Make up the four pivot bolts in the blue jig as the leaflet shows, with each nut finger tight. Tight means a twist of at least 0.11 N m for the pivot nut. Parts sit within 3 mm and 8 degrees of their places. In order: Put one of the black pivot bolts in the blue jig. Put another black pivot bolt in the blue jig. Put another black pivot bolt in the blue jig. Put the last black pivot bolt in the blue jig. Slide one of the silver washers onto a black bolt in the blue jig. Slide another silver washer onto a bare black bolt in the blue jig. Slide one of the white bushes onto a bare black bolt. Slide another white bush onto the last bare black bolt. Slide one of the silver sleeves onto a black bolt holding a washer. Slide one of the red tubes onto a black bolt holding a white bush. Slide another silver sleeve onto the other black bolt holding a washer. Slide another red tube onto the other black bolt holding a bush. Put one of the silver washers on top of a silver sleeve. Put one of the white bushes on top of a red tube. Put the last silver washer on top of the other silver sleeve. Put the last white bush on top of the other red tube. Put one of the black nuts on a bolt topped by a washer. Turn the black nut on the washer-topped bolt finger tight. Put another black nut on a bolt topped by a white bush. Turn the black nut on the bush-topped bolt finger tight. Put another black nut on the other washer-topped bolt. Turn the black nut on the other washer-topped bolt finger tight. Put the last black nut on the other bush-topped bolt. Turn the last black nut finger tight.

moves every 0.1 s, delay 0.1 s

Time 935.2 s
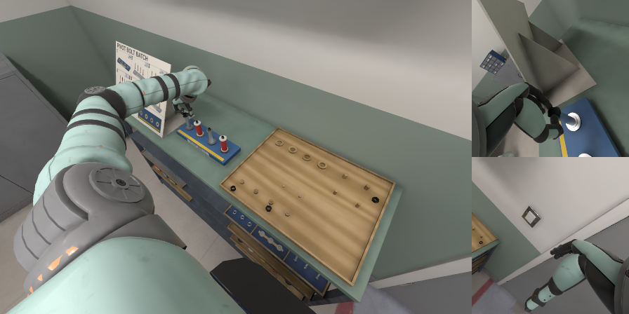C551 R627519247500600500565500576080t513490603i518589604m503590605e611518169 L443623412500600499592500461007t515476591i515449592m506464562e424561343 E540547

Lt500494497i501505496m500500497
L500498499500502500500i501505497
L500498499500519500500t501493498i501506498m500500497e488490496
L499498500501540500500m500500497
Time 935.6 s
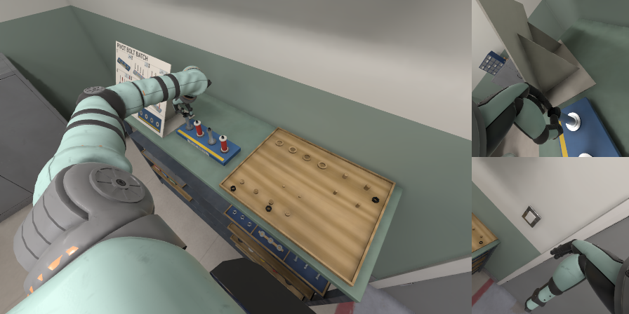C551 R627519247500600500565500576080t513490603i518589604m503590605e611518169 L443623412500600499587500450006t515475590i515449591m506464559e421559341 E540547

L499498499500551500500
L500498499500555499500m500500497
L500499499500555499500
L501499499500555499500
